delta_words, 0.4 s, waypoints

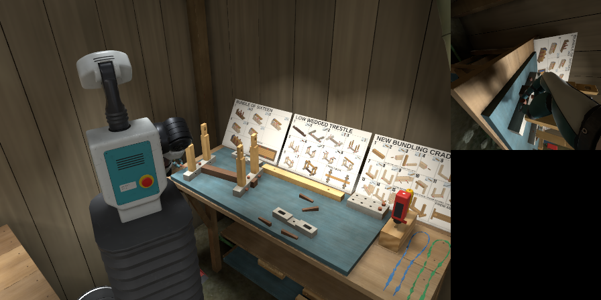R -303 889 1546, 57 74 -37, 55 -1 84, 3, tips 16 33 125, 16 58 126, 7 45 63, -11 43 57, -22 42 51. Base. Camera 960, -3 47 88, 100 7 0

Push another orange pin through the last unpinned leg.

R right 6 down 22 near 7 tipaway 0 close 3t501508497i501492497m500500500r500500500l501500500 B500500500
